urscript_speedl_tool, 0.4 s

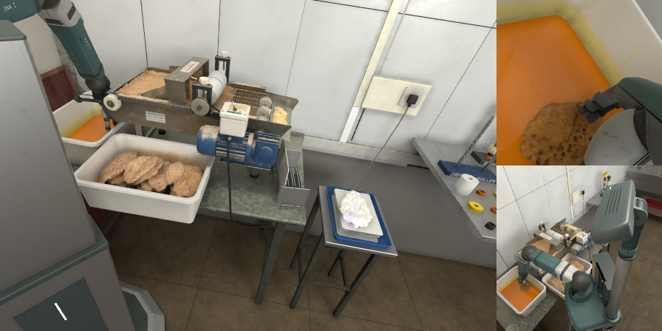R -511 647 1026, 7 97 -22, -9 23 97, 96, tips 15 -9 124, 21 104 125, 4 103 125. Base. Camera 1465, 7 60 79, 99 -12 0

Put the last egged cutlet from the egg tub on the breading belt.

speedl(in_tool([0.003, 0.018, 0.057, -0.16, 0.02, 0.06]), a=5)
rq_move(0)
set_thumb([0.000, 0.000, 0.000])
set_index([0.000, 0.000, 0.000])
set_middle([0.000, 0.000, 0.000])
set_base([0.000, 0.000, 0.000])
